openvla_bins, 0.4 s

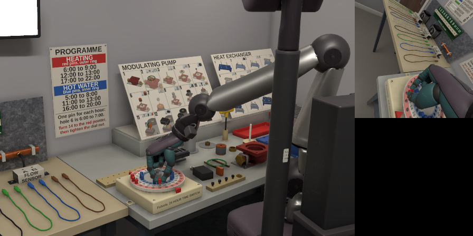R -50 170 1199, -2 96 29, -100 -4 6, 0, tips 16 37 124, 16 57 125, 6 45 62, -10 42 56, -22 42 51. Base. Camera 585, 1 -96 -28

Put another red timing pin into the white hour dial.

128 129 128 127 127 128 1 128 128 128 128 128 128 128 128 128 128 128 128 128 128 128 128 128 128
